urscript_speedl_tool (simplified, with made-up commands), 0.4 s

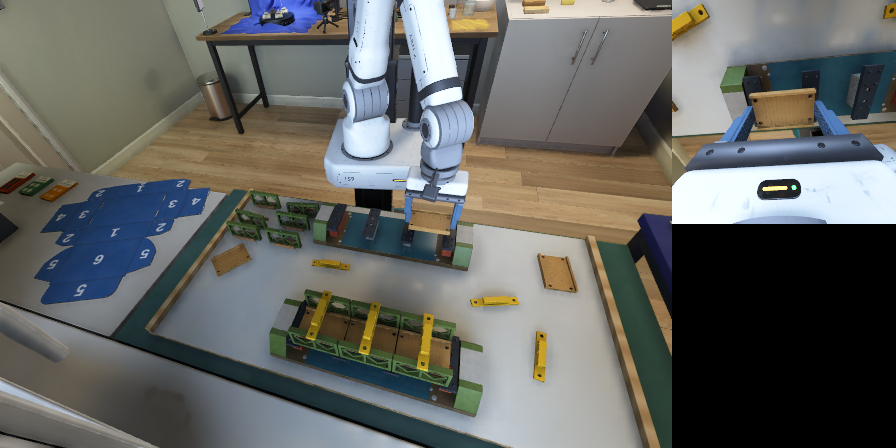R 159 502 483, 0 100 0, -95 0 30, 85. Camera 599, -7 72 70, 100 10 0

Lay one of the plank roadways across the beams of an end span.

speedl(in_tool([0.000, -0.003, 0.034, 0.00, 0.00, 0.00]), a=5)
rq_move(78)
